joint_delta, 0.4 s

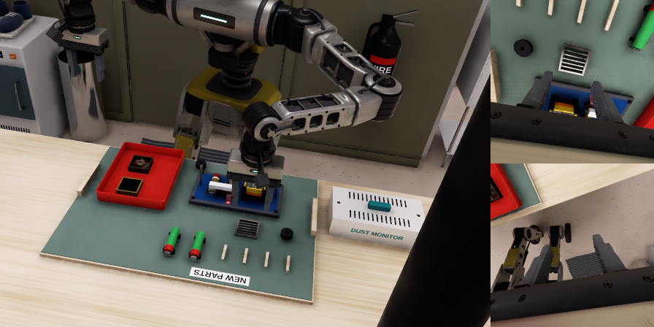R joints 129 66 -117 130 108 -87 50, 325 -246 1024, 0 0 -100, 17 -98 0, 60. L joints 80 56 -81 99 84 -91 58, 458 276 922, 0 0 -100, 26 -96 0, 58. Torso joints 404. Camera 1172 513 1614, -74 -27 -62, -40 91 8

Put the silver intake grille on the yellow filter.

R500500500500501500500500 L500482475456492530476500
